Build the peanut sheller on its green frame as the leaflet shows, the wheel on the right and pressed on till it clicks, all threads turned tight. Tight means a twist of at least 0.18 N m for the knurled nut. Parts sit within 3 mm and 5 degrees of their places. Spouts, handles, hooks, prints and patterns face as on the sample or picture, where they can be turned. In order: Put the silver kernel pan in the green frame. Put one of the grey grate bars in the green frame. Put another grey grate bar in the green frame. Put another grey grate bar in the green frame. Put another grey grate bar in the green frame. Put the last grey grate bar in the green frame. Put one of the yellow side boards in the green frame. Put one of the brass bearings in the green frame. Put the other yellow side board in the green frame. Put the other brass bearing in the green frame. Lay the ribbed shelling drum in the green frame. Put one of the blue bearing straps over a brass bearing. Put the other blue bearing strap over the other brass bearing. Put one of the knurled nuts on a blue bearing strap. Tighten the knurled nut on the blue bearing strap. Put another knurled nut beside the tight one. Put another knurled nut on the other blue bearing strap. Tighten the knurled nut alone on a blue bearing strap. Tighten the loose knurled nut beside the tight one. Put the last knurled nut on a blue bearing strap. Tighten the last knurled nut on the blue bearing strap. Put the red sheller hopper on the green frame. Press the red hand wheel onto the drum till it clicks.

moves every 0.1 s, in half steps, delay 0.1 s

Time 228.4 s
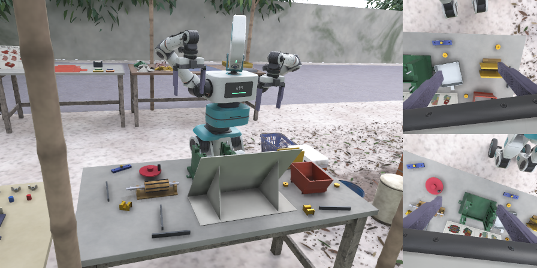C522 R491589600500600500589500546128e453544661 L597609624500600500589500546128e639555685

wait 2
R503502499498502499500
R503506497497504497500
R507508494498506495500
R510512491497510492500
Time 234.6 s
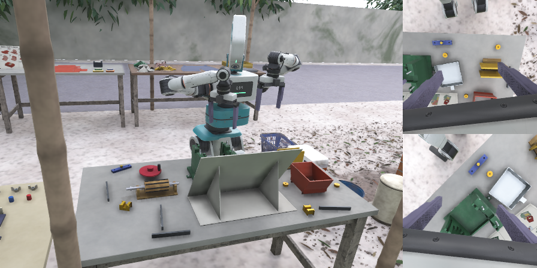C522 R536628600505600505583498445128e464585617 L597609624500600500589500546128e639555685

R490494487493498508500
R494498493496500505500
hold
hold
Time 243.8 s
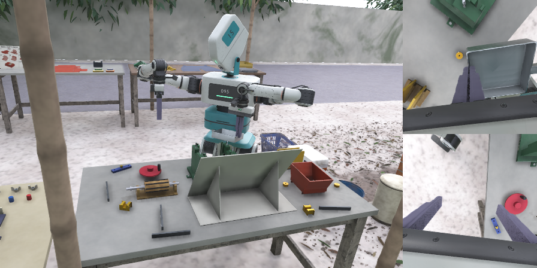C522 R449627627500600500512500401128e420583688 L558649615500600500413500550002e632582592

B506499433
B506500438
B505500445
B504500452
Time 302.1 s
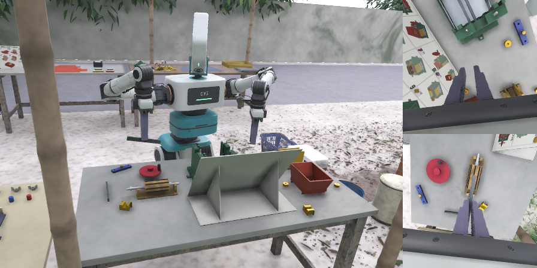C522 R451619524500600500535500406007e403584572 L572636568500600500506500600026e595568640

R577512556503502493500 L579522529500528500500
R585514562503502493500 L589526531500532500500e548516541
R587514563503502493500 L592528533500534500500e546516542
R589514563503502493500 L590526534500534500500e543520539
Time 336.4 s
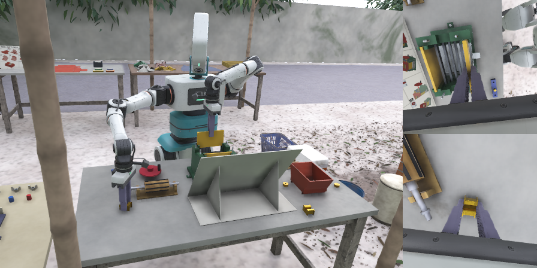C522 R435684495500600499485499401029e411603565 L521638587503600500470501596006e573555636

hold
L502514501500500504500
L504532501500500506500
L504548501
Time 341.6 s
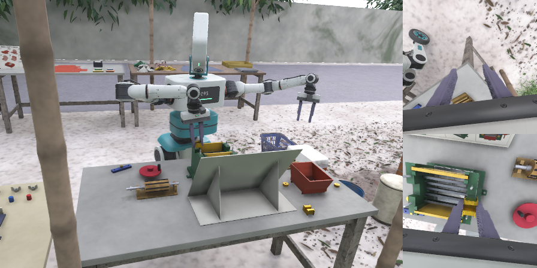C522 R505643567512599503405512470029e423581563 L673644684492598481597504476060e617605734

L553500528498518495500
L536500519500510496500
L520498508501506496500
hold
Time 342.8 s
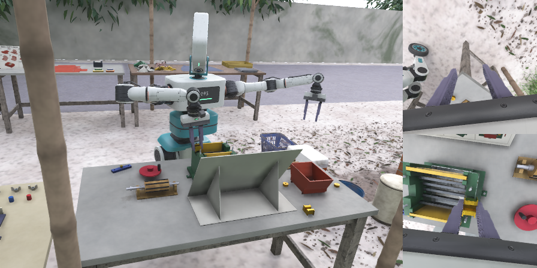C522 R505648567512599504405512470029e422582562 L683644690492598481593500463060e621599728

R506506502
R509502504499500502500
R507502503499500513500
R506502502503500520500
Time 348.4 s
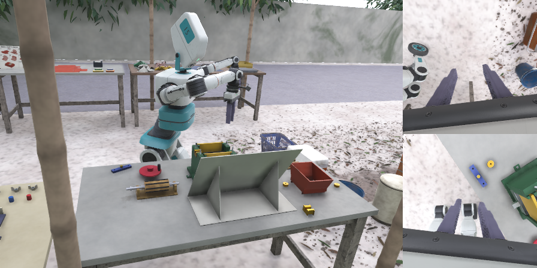C522 R549635638500600500460500409040e503574579 L573644852510598481589500546060e504600830

B480499555
L503500499 B483499549
B486500542
L503500499 B489500534
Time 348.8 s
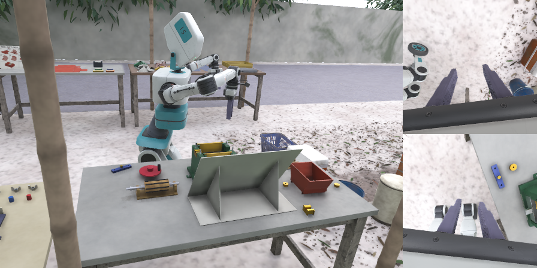C522 R549635656500600500476500403040e514574589 L536644871513598483579500561060e471600837

R501500498 B491500525
L501500498500502500500 B494500516
R499500497500502500500 L503500497 B497500508
B503500500
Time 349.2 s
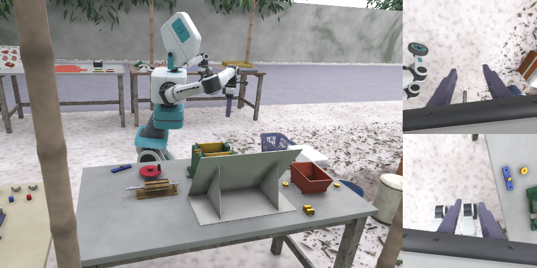C522 R549635664500600500484500401040e519574595 L518644877514598484574500567060e456599838

B513500492
B525499485
B536499479
L504500500 B545499474
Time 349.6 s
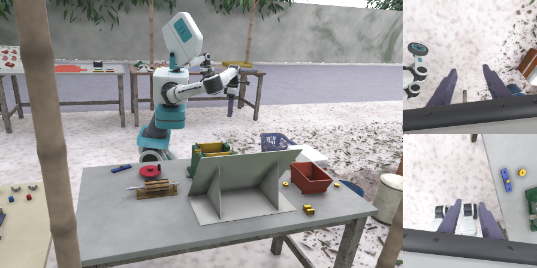C522 R553635662500600500482500402040e522574594 L527644876514598484576500565060e464599838

B553499470
R501502498 B559498467
B562498465
L501500498 B563498464
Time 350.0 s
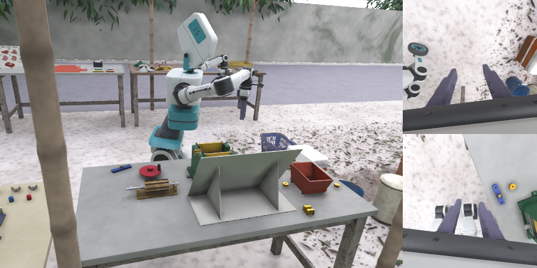C522 R572635653500600500473500404040e535574587 L566644868512598483581500558060e500599836

B562498464
B559498465
B554498468
B547499473
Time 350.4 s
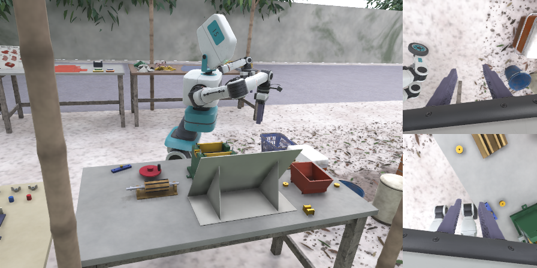C522 R594635639500600500462500407040e550574578 L612644854510598482587500549060e543599830

B538499478
R499498502 B528499484
L495498502 B517500490
hold
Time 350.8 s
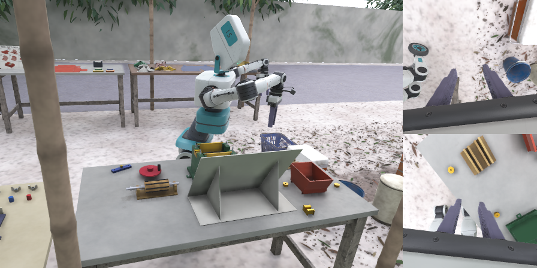C522 R607635629500600500456500410040e559574572 L640644842509598481591500542060e569599823

hold
B500500500
B503500499
B504500498
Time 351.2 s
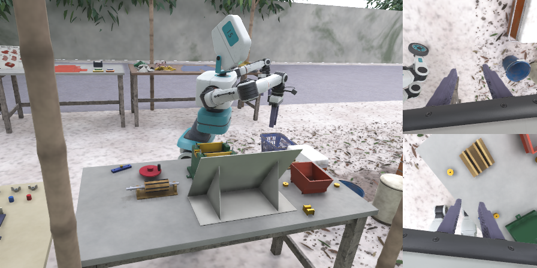C522 R608635628500600500455500411040e559574571 L642644841509598481591500542060e571599822

B505500497
L500500500 B506500497
B506500497
B506500496
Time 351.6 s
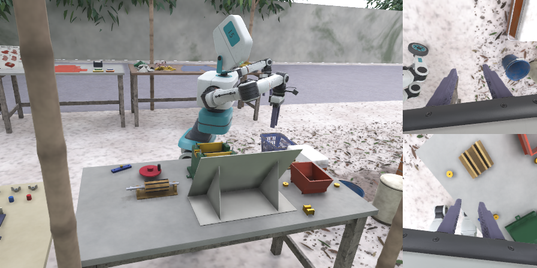C522 R610635627500600500454500411040e561574570 L645644840509598481591500541060e574599821

B507500496
B508500495
B509500495
B509500495
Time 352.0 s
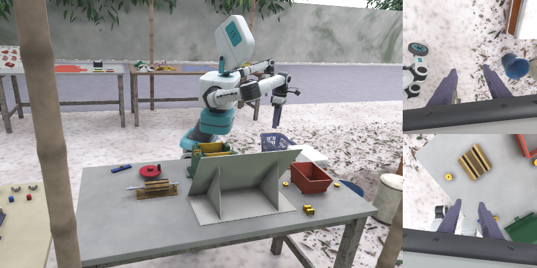C522 R612635625500600500453500412040e562574569 L650644837508598481592500540060e579599820

B509500495
B510500494
B510500494
B510500494
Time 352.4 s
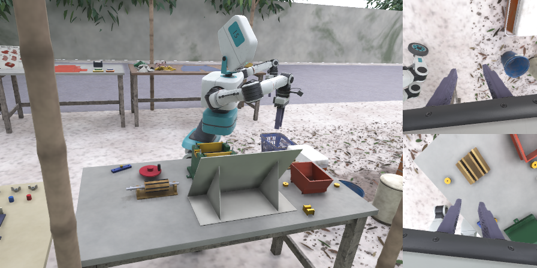C522 R615635622500600500452500412040e564574567 L657644834508598481592500538060e585599818

B510500494
B511500494
B511500494
B510500494
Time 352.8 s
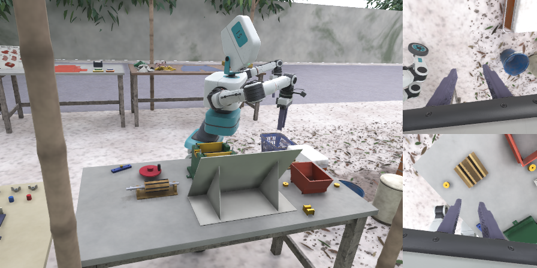C522 R618635620500600500450500413040e566574566 L664644830508598480593500537060e592599816

B510500494
B510499495
B510499495
B509500495
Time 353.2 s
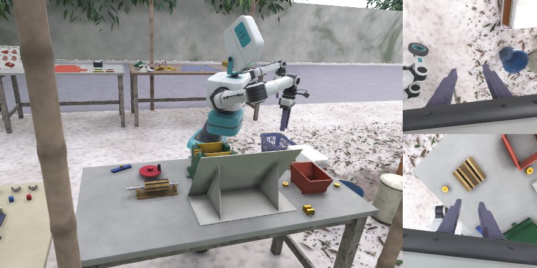C522 R621635617500600500449500414040e568574564 L671644826507598480594500535060e599599813

B508501495
B508500495
B508500495
B507500496
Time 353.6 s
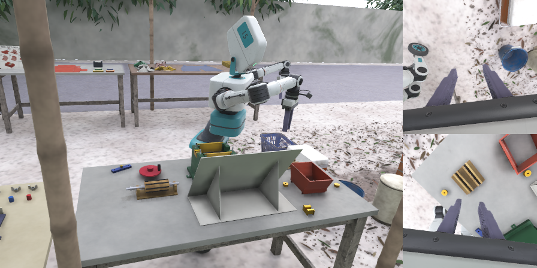C522 R624635614500600500447500415040e570574562 L677644823507598480594500533060e605599811

B506500497
B505500497
B504500497
B504500498
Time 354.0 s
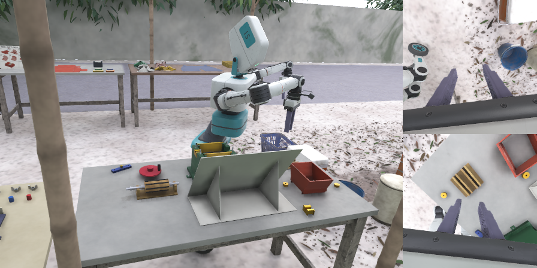C522 R626635612500600500446500416040e571574561 L681644821507598480595500532060e609599809

B503500499
B502500499
hold
hold
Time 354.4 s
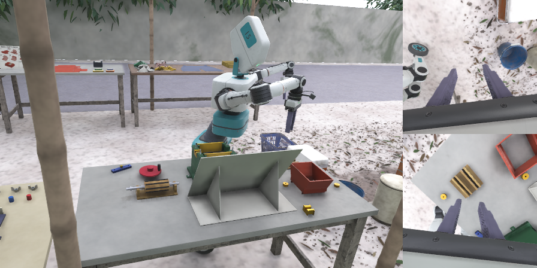C522 R626635611500600500446500416040e572574560 L683644819507598480595500532060e610599808

hold
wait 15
B500500496
B499500484
B498500468
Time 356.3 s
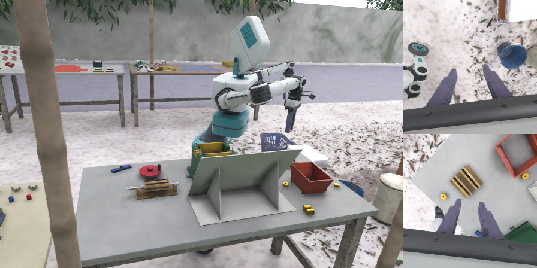C522 R626635611500600500445500416040e571574560 L684644819507598480595500531060e611599808

R499500497 L501498496 B497500453
B497500442
R498500499 L501500498 B497500436
L501500498 B497500434
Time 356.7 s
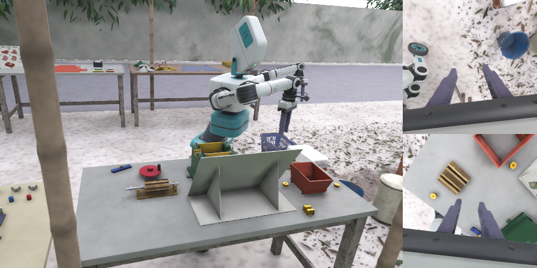C522 R614635601500600500435500424040e553574558 L699644799504598479598500518060e626599799

B496500437
R500500500 B497501445
L499500502 B498501457
L501502503 B498500471
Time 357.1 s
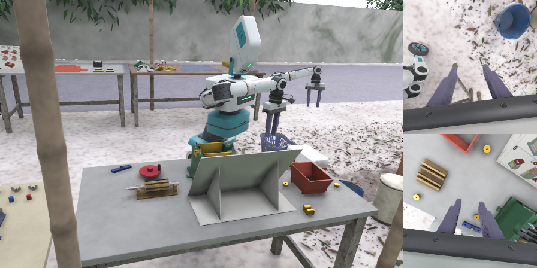C522 R595635590500600500421500438040e527574560 L717644768500598479600500499060e645599782

R502500501 B499499487
L498500506 B500500495
B500500492
R502500501 L502500501 B500500484
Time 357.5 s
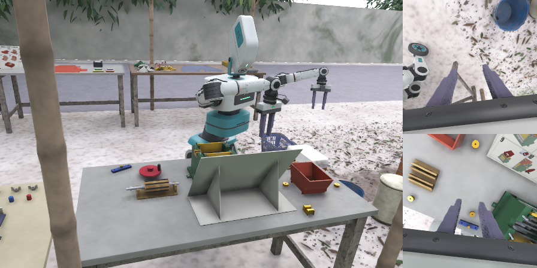C522 R590635588500600500418500443040e520574561 L721644759499598479600500493060e650599776

B500500476
L500498496 B500500469
R498500499 B500500462
B500500456
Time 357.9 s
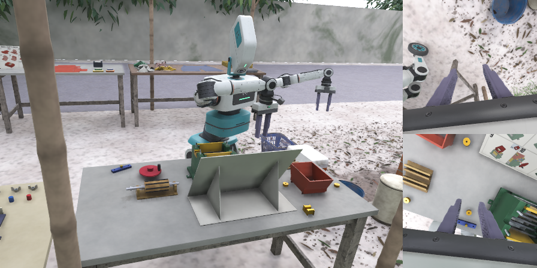C522 R583635585500600500414500449040e511574563 L726644746497598479599500486060e656599769

L501500498 B500500450
B500500445
B500500439
B500500435
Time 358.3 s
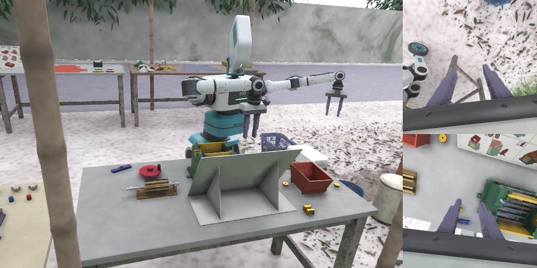C522 R567635580500600500407500462040e492574570 L733644718494598480596500471060e667599750

B500500431
B500500427
L501500498 B500500424
B500500422
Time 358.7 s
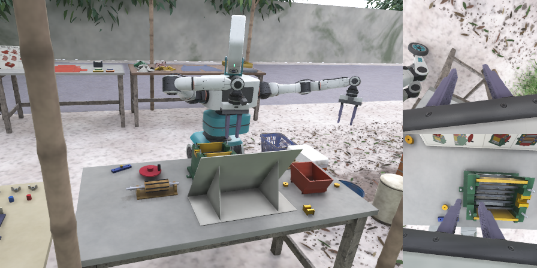C522 R543635578500600500401500483040e469574584 L735644676490598482588500452060e678599723

B500500420
B500500419
B500500419
B500500419
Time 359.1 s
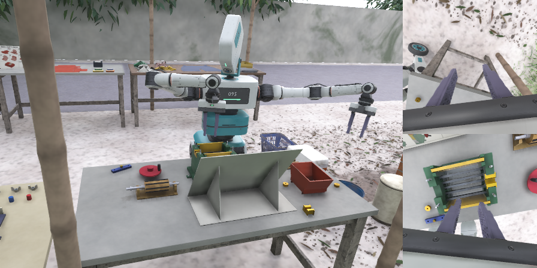C522 R517635581500600500400500508040e445574605 L727644629485598485573500432060e683599688

B500500419
B500500421
B500500423
R499500502 B500500426
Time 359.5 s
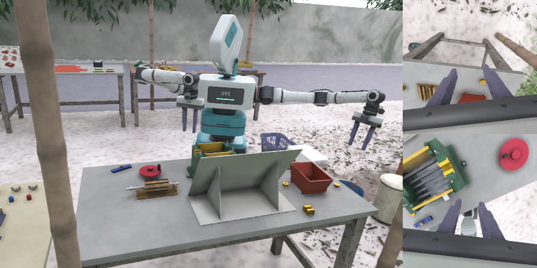C522 R491635592500600500405500533040e428574633 L707644585482598489553500415060e679599653

B500500429
R500500500 B500500433
B500500438
B500500443
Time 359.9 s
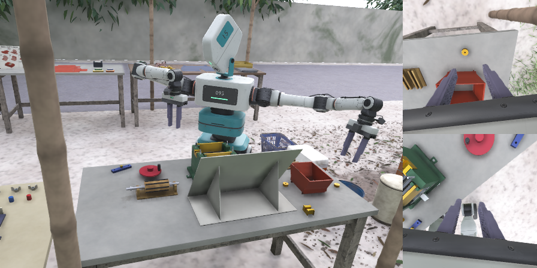C522 R471635606500600500415500553040e419574660 L680644552480598493533500406060e668599624

L501500503 B500500448
B500500453
B500500459
B500500466
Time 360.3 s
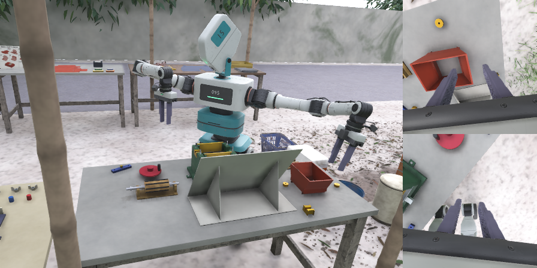C522 R459635619500600500425500566040e416574681 L656644532479598497517500401060e656599605

R501500498 L503500499 B500500473
B500500480
L502500501 B500500488
B500500495
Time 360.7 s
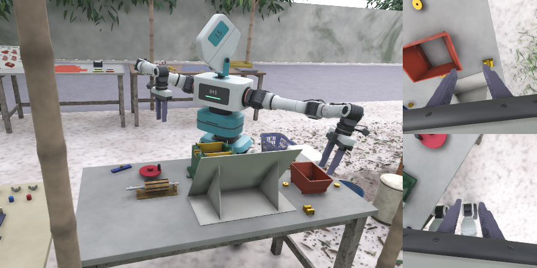C522 R453635627500600500431500573040e416574692 L642644522479598498509500400060e648599595

L502500501
L502500501
hold
hold
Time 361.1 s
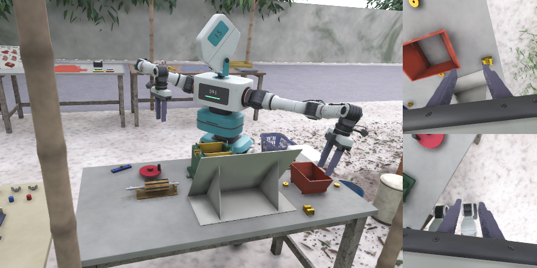C522 R453635627500600500432500573040e417574693 L641644522479598498508500400060e648599594

L493510491500498500500
L485522479500496500500
L475536466500494500500
L466550456500492500500
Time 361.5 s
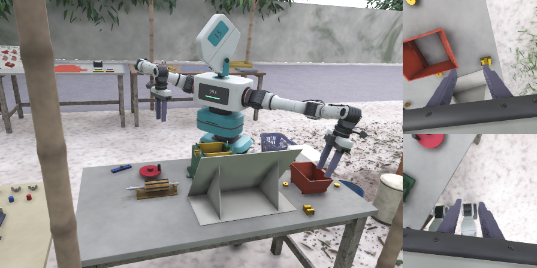C522 R453635627500600500432500573040e417574693 L639647519479598498509500400060e647599593

L460560445500490500500
L458566442500490500500
L467566454498492499500
L478560470
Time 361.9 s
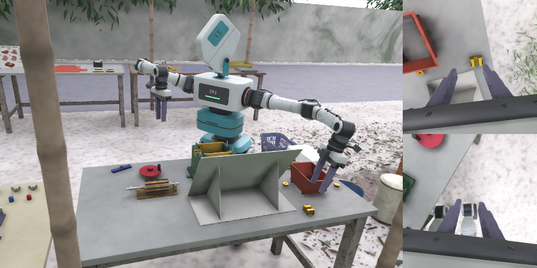C522 R453635627500600500432500573040e417574693 L631659508479598498516501401060e638596584

L491546486498498499500
L498532495
L501516498
hold
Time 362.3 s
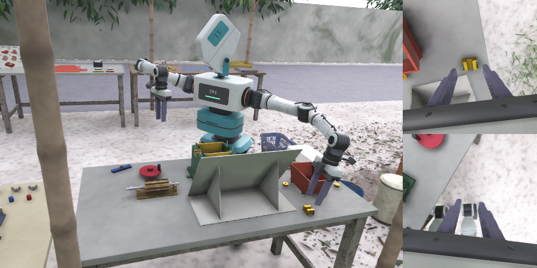C522 R453635627500600500432500573040e417574693 L628670504480598496518500402060e634599581

L500500500
hold
L500502500
L500514500
L500530500
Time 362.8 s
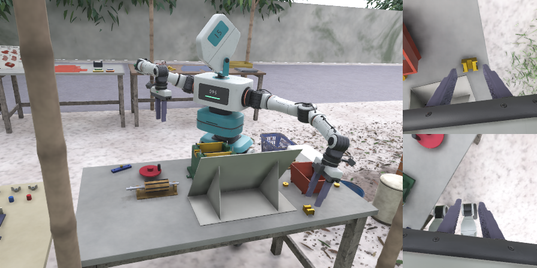C522 R453635627500600500432500573040e417574693 L628671504480598496518500402060e634599581

L500542500
L500546500
L500540500
L500528500
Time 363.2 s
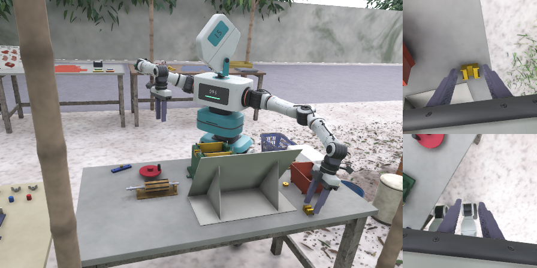C522 R453635627500600500432500573040e417574693 L628681504480598496518500402060e633602580

L500514500
hold
L500500500
L500500500500498500460
L500500500500498500460
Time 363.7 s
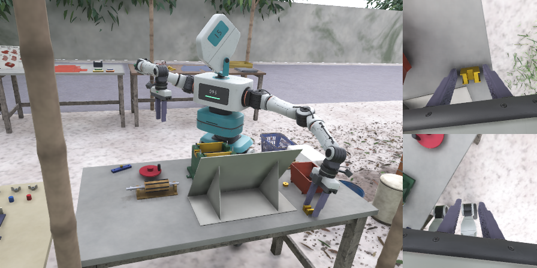C522 R453635627500600500432500573040e417574693 L628683504480598496518500402060e633603580

L500500500500500500460
L500500500500500500460
L500500500500500500490
L500500500500500500490
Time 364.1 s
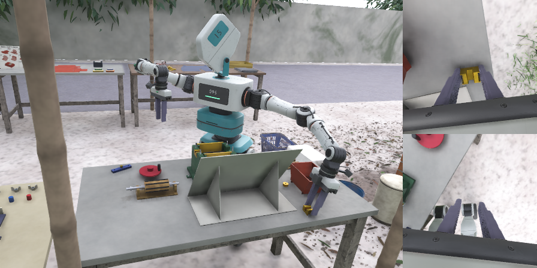C522 R453635627500600500432500573040e417574693 L628683504480598496519500402042e633603580

L500500500500500500490
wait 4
L500484500
Re501500498 L500466500e502482501
L501448507
L503432514
